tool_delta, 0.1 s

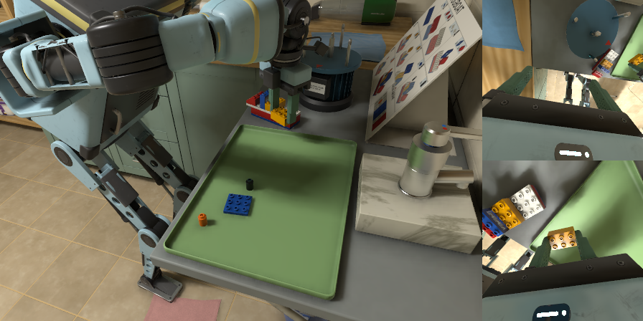R 75 391 645, 0 100 0, 59 0 -81, 46. L 168 174 956, 0 100 0, -41 0 -91, 110. Camera 475, -3 63 77, 100 5 0

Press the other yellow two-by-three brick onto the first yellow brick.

R507489483500500529490 L500500500
